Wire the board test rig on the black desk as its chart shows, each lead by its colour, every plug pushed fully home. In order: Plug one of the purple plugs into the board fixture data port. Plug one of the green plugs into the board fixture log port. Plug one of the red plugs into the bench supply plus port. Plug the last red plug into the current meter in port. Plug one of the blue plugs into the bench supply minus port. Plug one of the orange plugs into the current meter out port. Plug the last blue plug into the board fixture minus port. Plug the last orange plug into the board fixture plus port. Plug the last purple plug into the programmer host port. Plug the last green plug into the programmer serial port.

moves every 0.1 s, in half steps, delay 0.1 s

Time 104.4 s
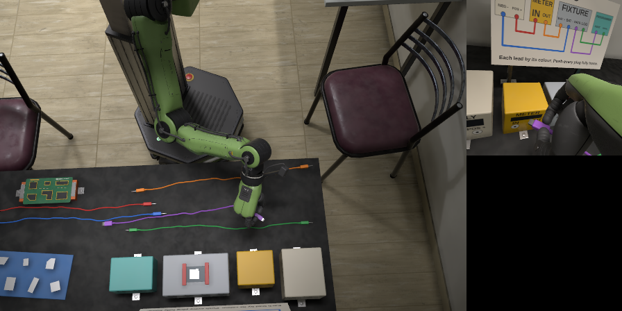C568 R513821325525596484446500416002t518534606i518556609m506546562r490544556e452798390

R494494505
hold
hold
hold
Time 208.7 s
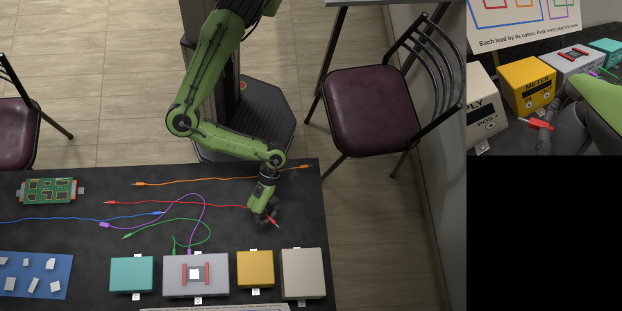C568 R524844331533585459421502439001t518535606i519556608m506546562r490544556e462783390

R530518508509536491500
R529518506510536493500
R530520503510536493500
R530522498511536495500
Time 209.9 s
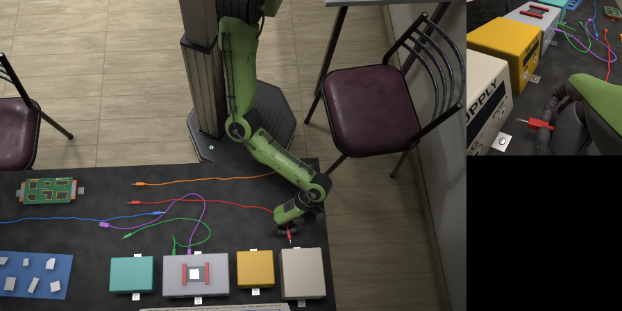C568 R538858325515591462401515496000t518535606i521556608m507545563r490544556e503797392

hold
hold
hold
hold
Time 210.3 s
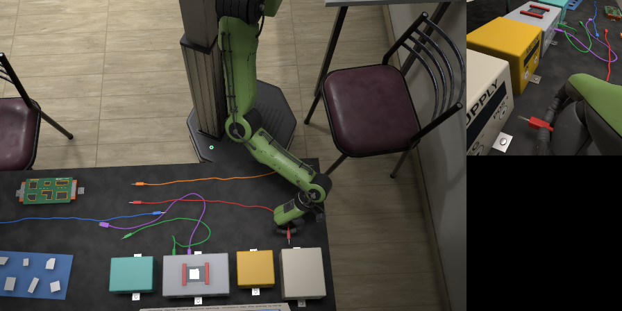C568 R538858324515591462401515496001t519534606i518556608m507546562r490544556e503797392

hold
hold
hold
hold
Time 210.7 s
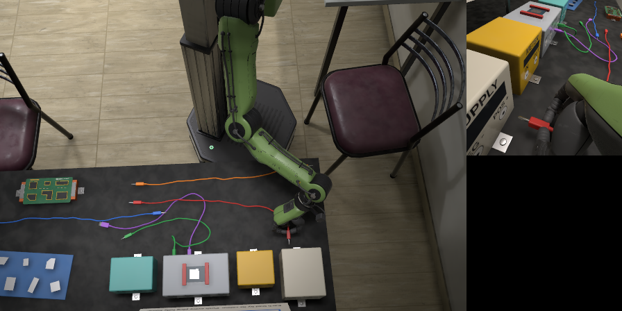C568 R538858324515591462401515496001t519534606i519556608m507546562r490544556e503797392

hold
hold
hold
R499506491500496500500
R497512482499494498500
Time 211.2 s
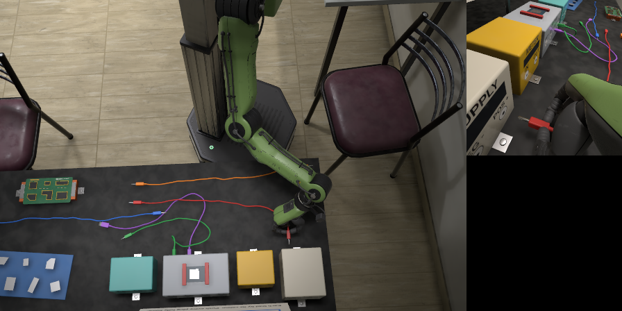C568 R538858324515591462401515496001t519534606i519556608m507546562r490544556e503797392

R499508478499494498500
R500502480
R501500487
hold
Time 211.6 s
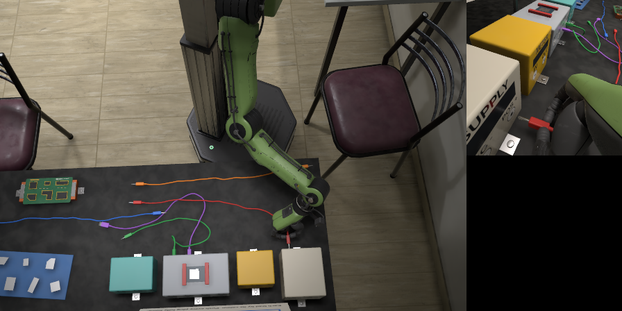C568 R538860321517591462401516492001t519534606i519556608m507546562r490544556e504796391

hold
hold
R502500496498502497500
R503500490495502496500
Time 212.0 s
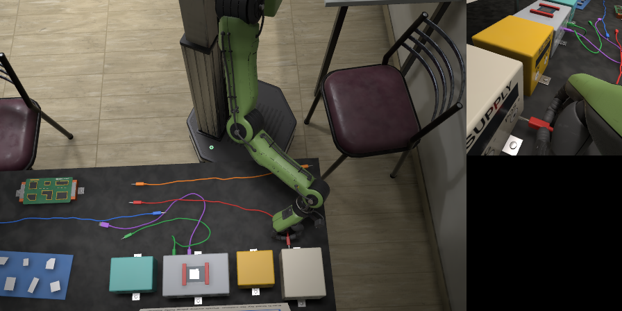C568 R538860320517591462402516493002t519534606i519556608m507546562r490544556e504795391

R503498488495502496500
R502498489
hold
R500500497500500500500
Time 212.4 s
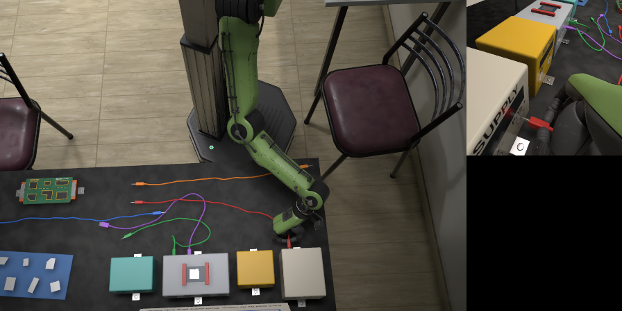C568 R538860318519590460402518493002t519534606i519556608m507546562r490544556e505795390

hold
hold
R500500497
R500500493
R500500490t501510495i502490494m500499501
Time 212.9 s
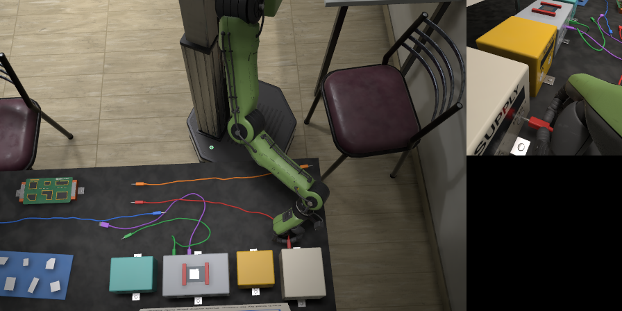C568 R538860317519590460402518493002t519534606i519556608m507546562r490544556e505795390

R502498489t501512494i502488493
R502498489t502514492i503487491
R502498489t502516491i503485490
R506498491t502518490i501482487
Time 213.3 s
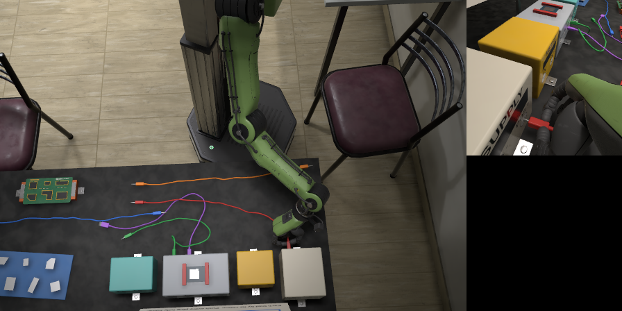C568 R538860316519590460402518494001t519535606i521556608m507545563r490544556e506794389

R504498492500500500500t503520488i504481486
R503498490
R502500489499500498500
R503498488
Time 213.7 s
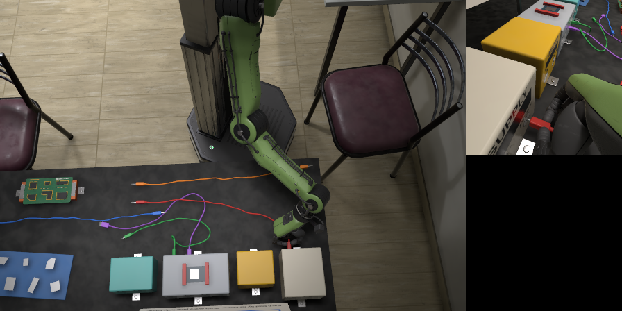C568 R539859315519590460402518494001t518535606i519556608m507545563r490544556e507793389

R505498486
R504498485
R505498484
R505498484
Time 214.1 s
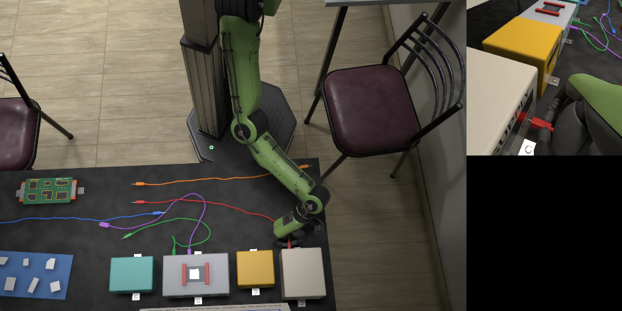C568 R539860315520589460402519494001t517535606i518557608m507545563r490544556e508793388

R504498485
R504496485499498498500
R504496485
R504496485
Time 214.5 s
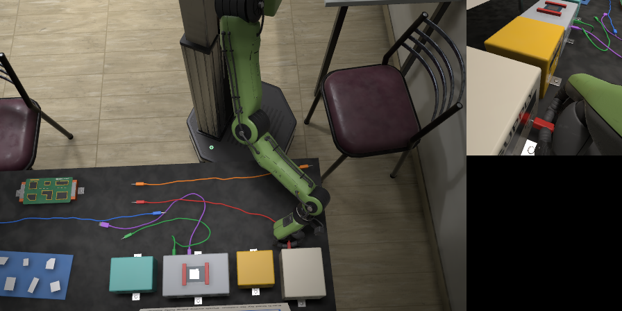C568 R539860314520589460402519494000t516535606i518556608m507545563r490544556e508793388

hold
hold
R503498490500500500500
R500500497
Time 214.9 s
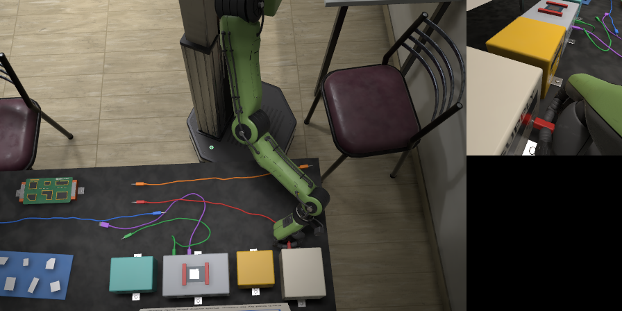C568 R539860313521589460402520493000t516535606i518556608m507545563r490544556e508793388

hold
R502498496
R502498493
R503498490
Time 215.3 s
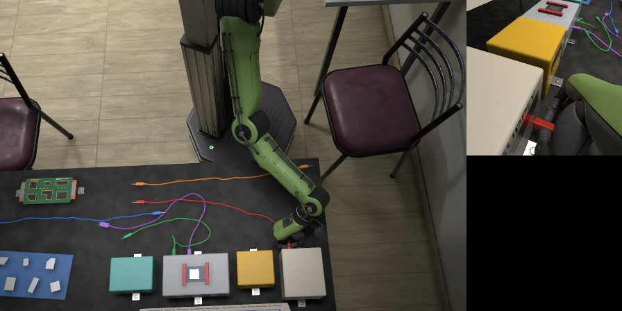C568 R539860313520589460402519493000t517535606i519556608m507545563r490544556e508793388

R503498488
R503498488499500498500t505519488
R504496485
R504496485
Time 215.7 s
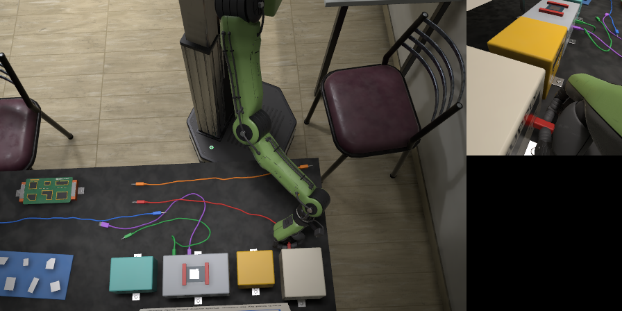C568 R539860313520589460402519493000t516535606i519556608m507545563r490544556e509792388

R504496482
R503496480
R503496480499500498500t504519488
hold
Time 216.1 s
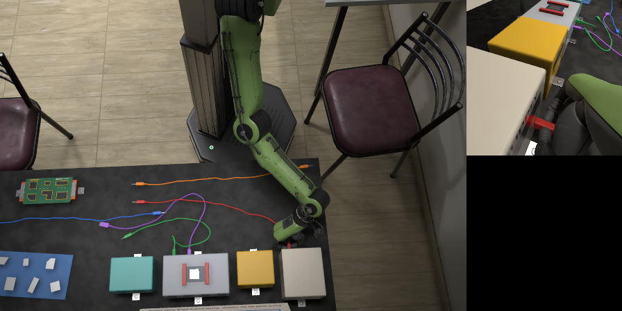C568 R539860312521589460402520493000t516535606i519556608m507545563r490544556e510792387

hold
hold
R502498493t502510495i502490494
R503500500500500500500t501500500i500499500
R503500500t500498500i500501500
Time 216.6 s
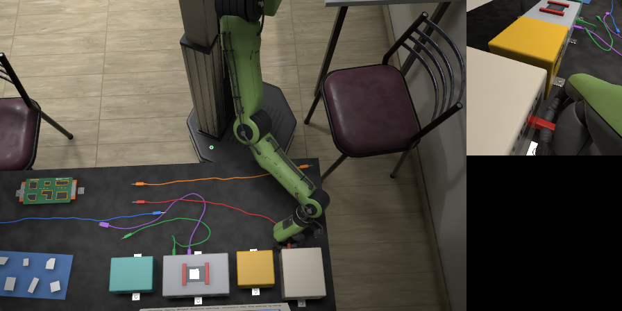C568 R539860312521589460402520494000t515535606i518556608m507545563r490544556e509792387

R502498503t500497501i500503500
R498484511500500503500t500496500i500503499
R491472521498498507500t500494500i499507499m500499503r500499502
R478466531501490514500t501496500i499507499m500499506r500497506
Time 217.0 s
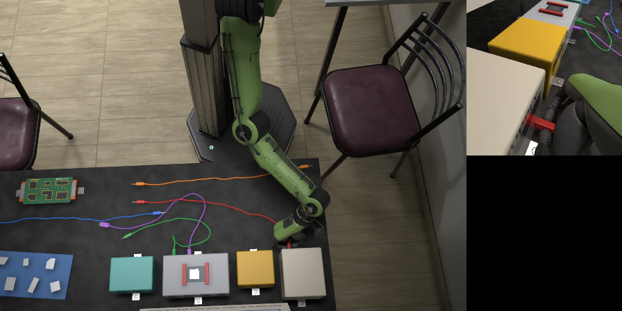C568 R539859313520589460402519494005t515532606i518560608m507545563r490544556e508793388

R467470539505482521500i499505500m500500506r500497506
R458478541511476525500t502500500i500501500m500500506r500498506
R455488540512474526500i500499500m500500505r500499505
R454494539514474527500m500500504
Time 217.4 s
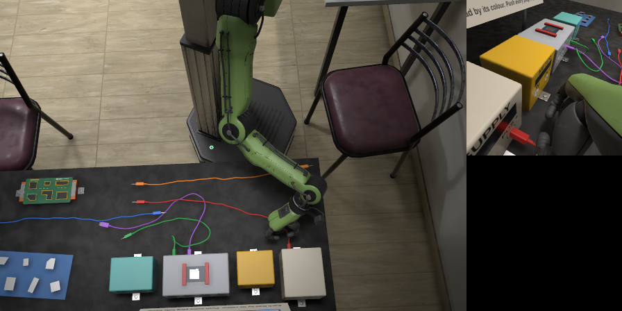C568 R531852321511593465402504480012t517528606i517566608m507544571r490540563e494795390

R452496540514474527500r500500502
R451500538513474525500
R450502539515474524500
R450504539516474525500m500500501
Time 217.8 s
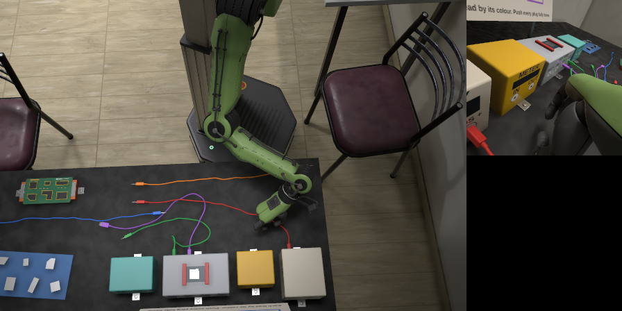C568 R522852329501597474407491464011t517528606i517566608m507544574r490540566e486794392

R450504539516474525500
R450506539518474524500
R448506541518476524500
R446504542518476524500
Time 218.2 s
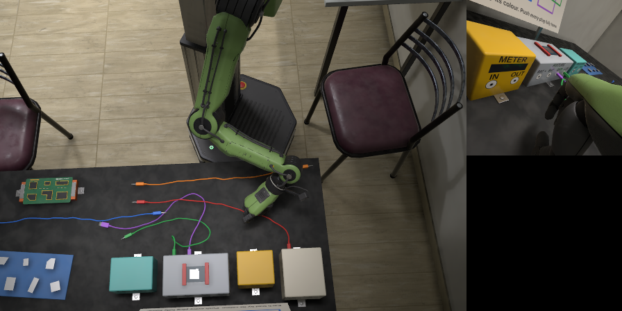C568 R511853338487598485418481446011t518529606i517566608m507544574r490540566e475793394

R445504543518476524500
R443504547519476523500
R444502546518478521500
R454500539512486516500
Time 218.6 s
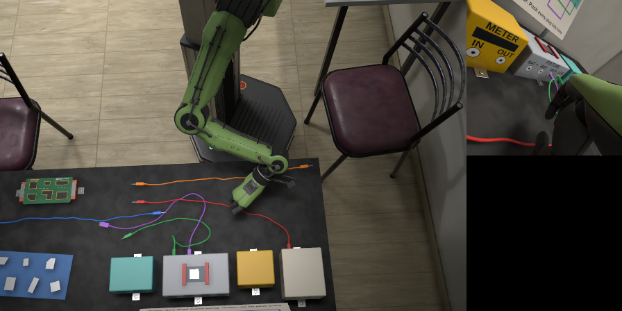C568 R499854347472596494433476430011t518529606i517566608m507544574r490540566e465790396

R466498528504494509500
R483500515
hold
hold
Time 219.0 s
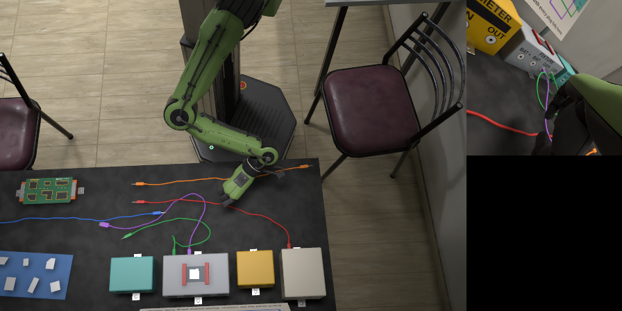C568 R491853353465594496440475424011t518529606i517566608m507544574r490540566e458787398

R501500502500500500500
hold
hold
B500500506
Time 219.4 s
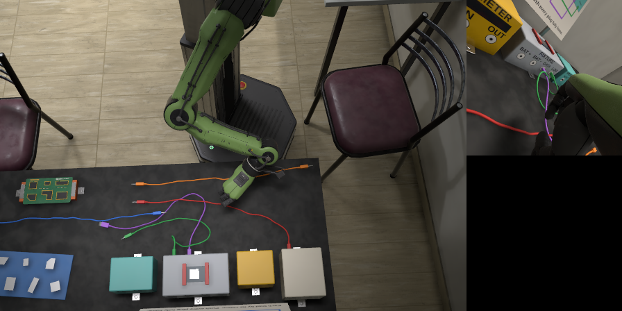C568 R491853353465594496440475424011t518529606i517566608m507544574r490540566e458787398

B500500517
B500500531
B500500543
R503498500 B500500553
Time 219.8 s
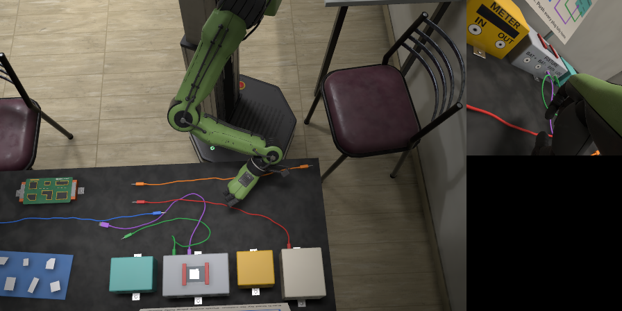C568 R497853353466594495443475421011t518529606i517566608m507544574r490540566e462787396

B500500562
R503500500 B500500570
B501500576
B501500580
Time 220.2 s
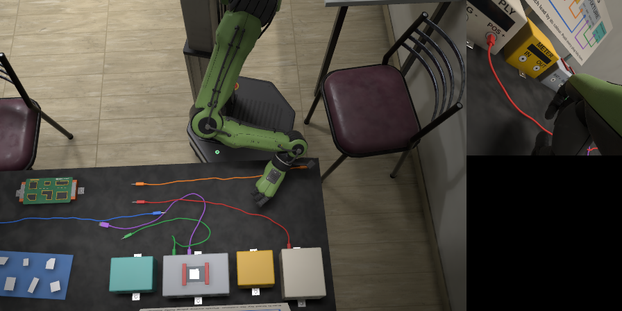C568 R521853354467594489458475413011t518529606i517566608m507544574r490540566e479787391

B501500581
R500498500 B500500580
R500498500 B500500578
B501500573
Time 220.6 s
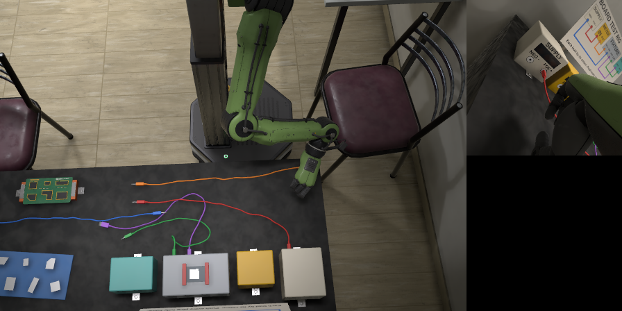C568 R552853362470594482479475405011t518529606i517566608m507544574r490540566e503787388

B501500566
B501500558
B501500548
R497500500 B501500536
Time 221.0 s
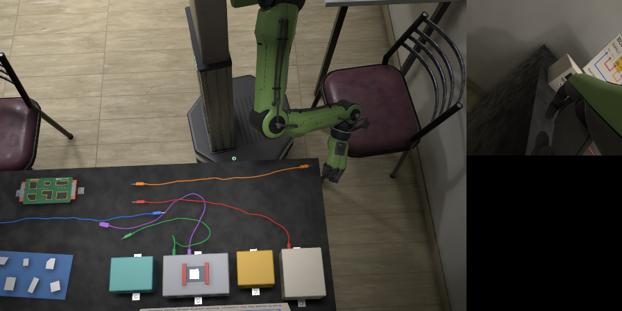C568 R576853375474594476498475403011t518529606i517566608m507544574r490540566e523787391

B500500524
B500500511
R497500500 B496500498
B486500487
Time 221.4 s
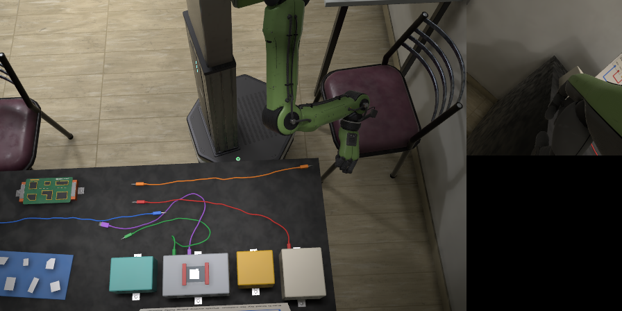C568 R585853381476594474505475403011t518529606i517566608m507544574r490540566e530787392

R497500500 B473500474
R493500498 B461501461
B451502450
B443503444
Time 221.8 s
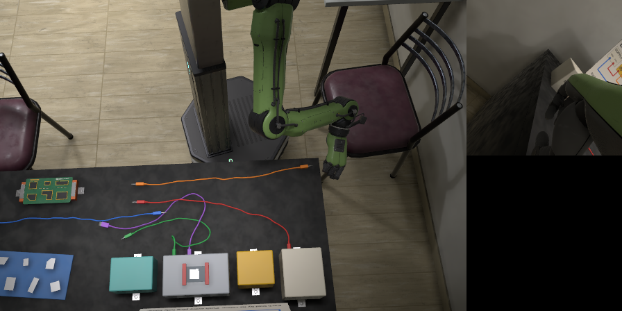C568 R570853374475594475501475403011t518529606i517566608m507544574r490540566e516787388

B437504440
R497498502 B433505437
B432505438
B433505440
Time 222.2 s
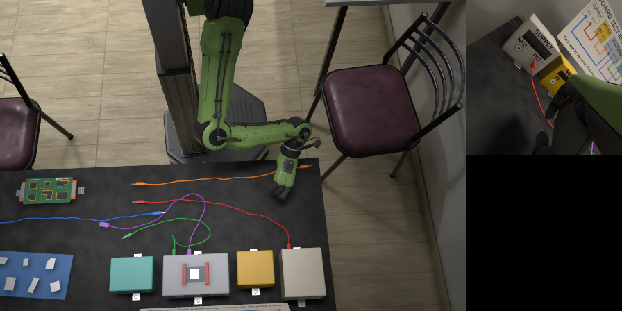C568 R525854358471594480485475404011t518529606i517566608m507544574r490540566e474787381

B438504446
B445504452
B453503460
R504500499 B464502470
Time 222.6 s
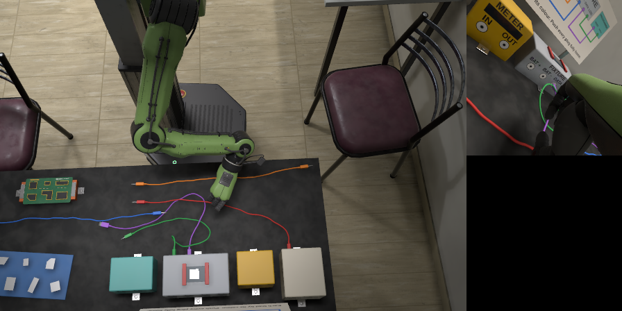C568 R477853350469594485470475408011t518529606i517566608m507544574r490540566e432787381

R504500499 B475502482
B488501492
R507500500
hold
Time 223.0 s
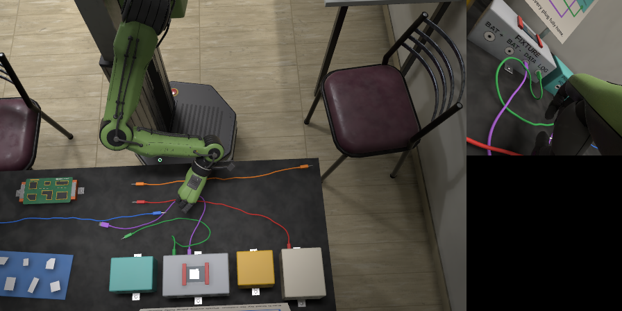C568 R457853349468594487464475410011t518529606i517566608m507544574r490540566e414787383

R503500500
hold
hold
hold
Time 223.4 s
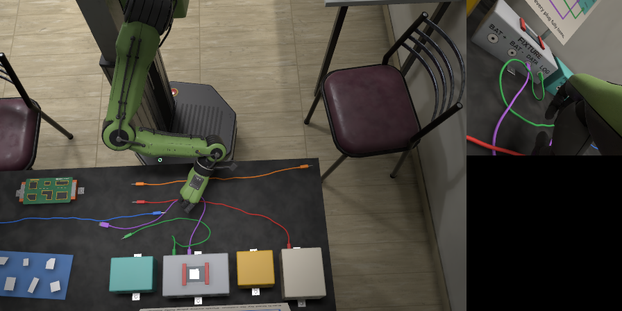C568 R459853349468594487464475410011t518529606i517566608m507544574r490540566e414787383

hold
R485500503500498503500 B500500500
R464500504500496507500
R440498506502490516500
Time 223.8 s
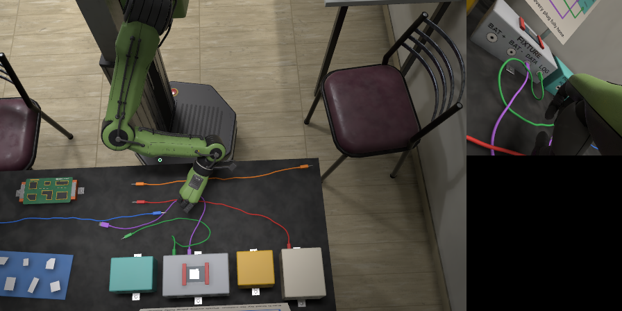C568 R456854349466593487465474410011t518529606i517566608m507544574r490540566e412785382

R427496509505486524500
R424494508508484529500
R424494508510484530500
R429494508511484532500
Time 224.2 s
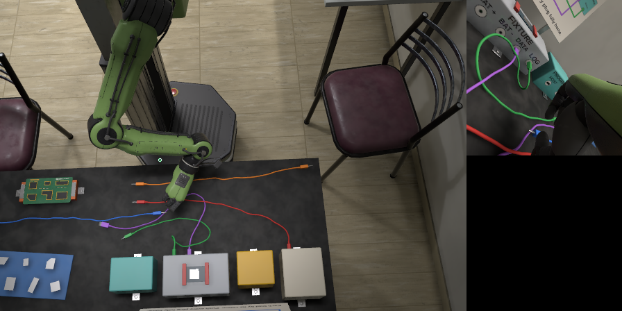C568 R441852350452587486479473406011t518529606i517566608m507544574r490540566e404778381

R430494506512484531500
R435498506515486531500
R438504506517486530500
R445510506518488529500
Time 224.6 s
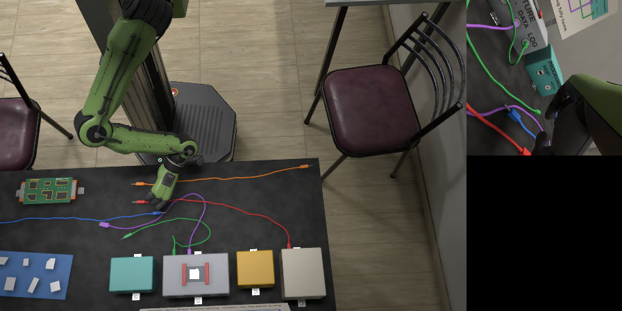C568 R428851352438577487493478403011t518529606i517566608m507544574r490540566e400774380

R452516505520490527500
R469522505517494520500
R484524502513498511500
R496516501
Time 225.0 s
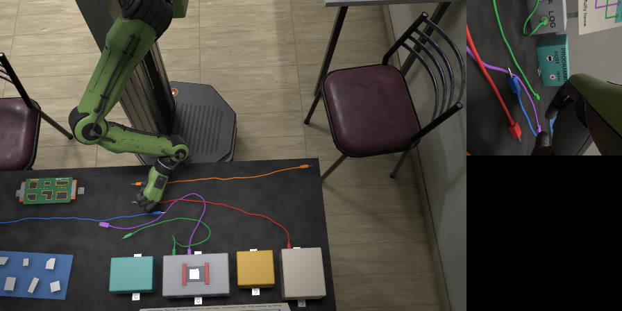C568 R417854353425566492503491400011t518529606i517566608m507544574r490540566e397774382

hold
R500500500500500500500
hold
R500502500
R500512500503500498500
R497522500505500496500
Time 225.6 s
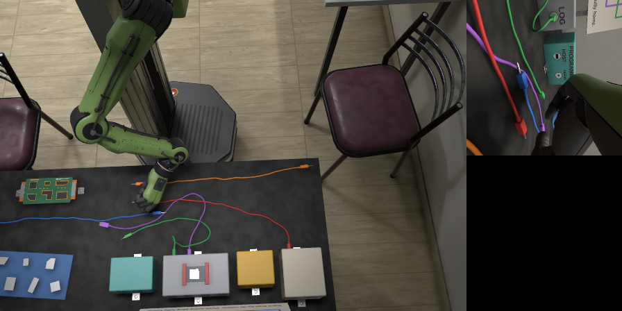C568 R417856353424565494503494400011t518529606i517566608m507544574r490540566e397775383

R497528500504502495500
R499530498504502495500
R500528500505502496500
R500524500506502498500
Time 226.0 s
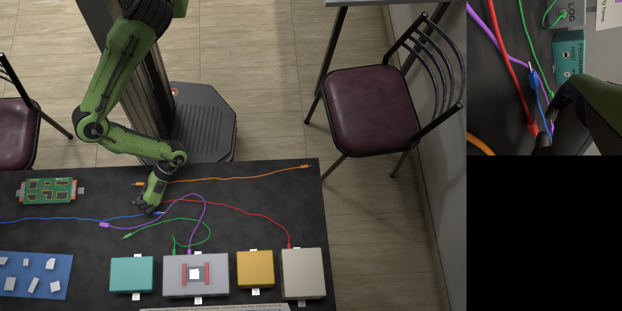C568 R416862353426567496502497400011t518529606i517566608m507544574r490540566e397778385

R501518502
R500514500
hold
hold
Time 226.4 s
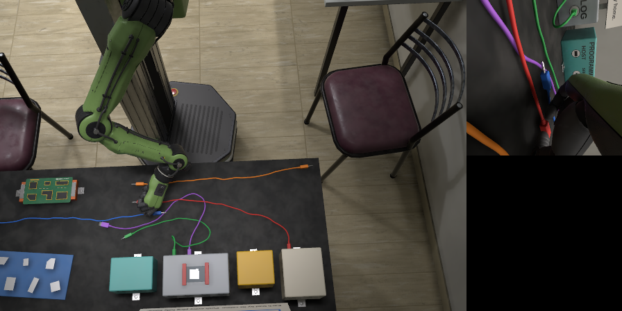C568 R416866353427568499501500400011t517529606i517566608m507544574r490540566e398780387

Rt500499501
R500502500500500500500
Rt500503501i500496501
Rt501504500
R498504501t501504500i501495500
R498504501502500499500t501503500i501494500
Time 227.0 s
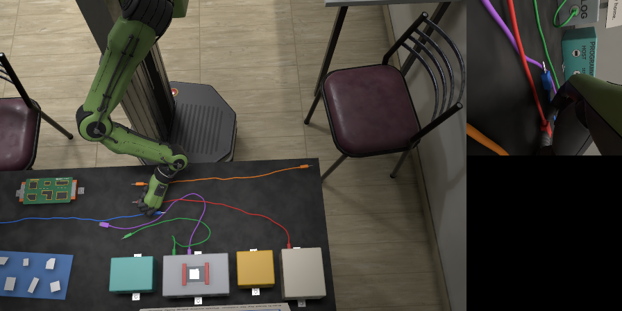C568 R416866353427568499501500400008t517531606i517564608m507544574r490540566e398780387

hold
R498506501
R498506501t500502500i501494500
hold
hold
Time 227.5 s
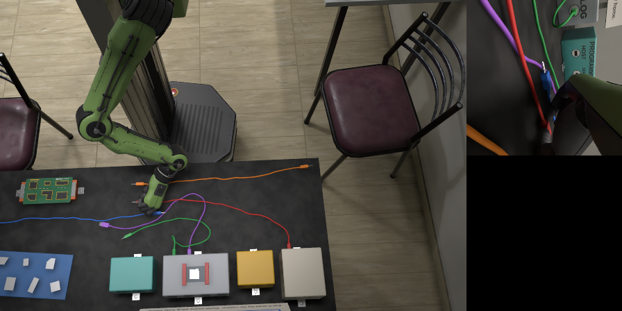C568 R416866353427568499501500400004t517534606i518562608m507544574r490540566e398780387

Rt501502500i501494500
R500504503
R501490502500498500500t500502500
R506474501497496502500t500500499i501496498
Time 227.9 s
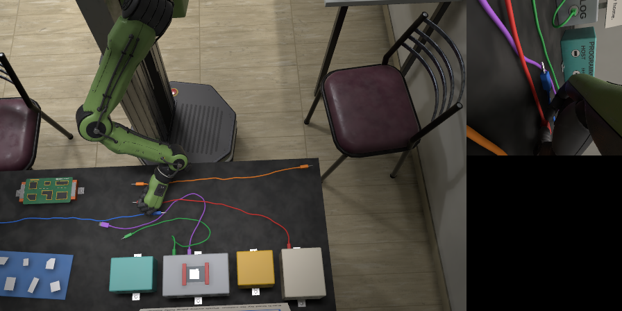C568 R416866353427568499501499400001t517536606i518560609m507544574r490540566e398780387

R516456498494494505500t501509494i502491493m500500497r500501498
R533448498495492504500t502511493i502490493r500500497
R552446494498480501500t501508496i501493496m500500497r500500497
R567450490506470501500t501510495i501490495m500500497r500500497
